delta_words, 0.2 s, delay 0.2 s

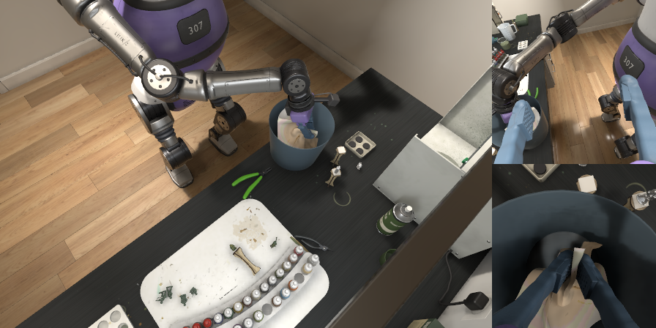R 199 738 528, 35 93 -12, -34 0 -94, 2. L 146 430 798, -76 46 -46, -57 -13 81, 100. Camera 862, 1 87 49, 100 -1 0

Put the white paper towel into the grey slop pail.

R left 1 down 40 away 1 tipleft 1 open 1 L right 0
